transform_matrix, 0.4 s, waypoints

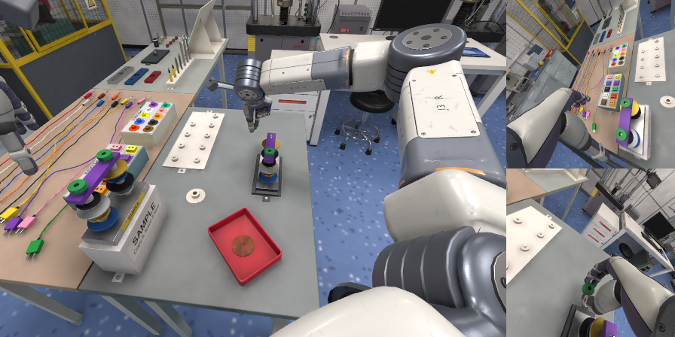R 627 -412 114, 0 0 -100, 69 -73 0, 18, tips 15 31 124, 24 65 125, 6 64 125, -10 41 57, -21 41 52. L 524 63 328, 0 0 -100, -100 0 0, 96, tips 15 12 123, 21 -106 124, 4 -106 125, -13 -107 122, -28 -104 102. Base. Head -36 45. Camera 117 -48 539, 58 -42 -70, -58 -81 0
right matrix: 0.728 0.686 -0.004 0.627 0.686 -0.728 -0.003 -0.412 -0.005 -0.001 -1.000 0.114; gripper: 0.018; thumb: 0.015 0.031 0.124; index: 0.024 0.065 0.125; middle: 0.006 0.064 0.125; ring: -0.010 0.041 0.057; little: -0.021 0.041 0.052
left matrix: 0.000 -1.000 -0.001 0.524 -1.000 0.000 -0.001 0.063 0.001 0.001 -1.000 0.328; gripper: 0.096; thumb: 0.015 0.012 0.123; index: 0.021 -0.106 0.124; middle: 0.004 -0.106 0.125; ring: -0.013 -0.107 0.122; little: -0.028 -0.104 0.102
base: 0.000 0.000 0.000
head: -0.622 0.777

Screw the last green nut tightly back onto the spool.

right matrix: 0.196 0.981 -0.004 0.556 0.981 -0.196 0.004 -0.415 0.003 -0.005 -1.000 0.171; gripper: 0.004; thumb: 0.016 0.046 0.119; index: 0.023 0.057 0.123; middle: 0.005 0.057 0.123; ring: -0.010 0.043 0.056; little: -0.021 0.041 0.051
left matrix: 0.000 -1.000 0.000 0.524 -1.000 0.000 0.000 0.063 0.000 0.000 -1.000 0.328
